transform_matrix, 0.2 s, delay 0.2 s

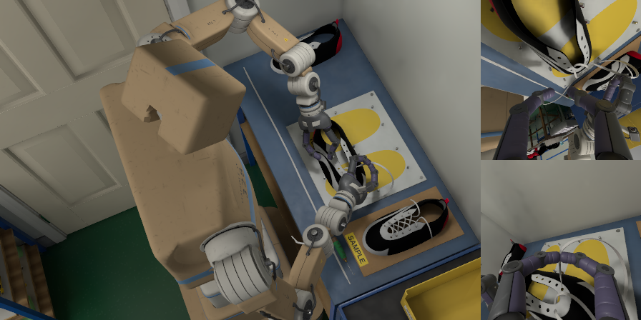R 468 -16 116, 79 55 -27, 30 -74 -60, 0, tips 0 -8 130, 0 5 131. L 359 63 110, -1 -57 -82, 78 -52 35, 19, tips 0 18 146, 0 -18 147. Base. Camera 51 -580 1660, 5 43 -90, 92 -37 -12
right matrix: 0.532 0.303 0.791 0.468 -0.394 -0.738 0.548 -0.016 0.749 -0.603 -0.273 0.116; gripper: 0.000; thumb: 0.000 -0.008 0.130; index: 0.000 0.005 0.131
left matrix: 0.624 0.782 -0.013 0.359 0.636 -0.517 -0.573 0.063 -0.455 0.349 -0.819 0.110; gripper: 0.019; thumb: 0.000 0.018 0.146; index: 0.000 -0.018 0.147
base: 0.000 0.000 0.000

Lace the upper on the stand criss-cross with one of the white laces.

right matrix: 0.531 0.304 0.791 0.465 -0.394 -0.738 0.548 -0.015 0.750 -0.603 -0.273 0.113; thumb: 0.000 -0.002 0.127; index: 0.000 -0.004 0.126
left matrix: 0.623 0.782 -0.013 0.359 0.636 -0.516 -0.574 0.063 -0.456 0.349 -0.819 0.109; gripper: 0.020
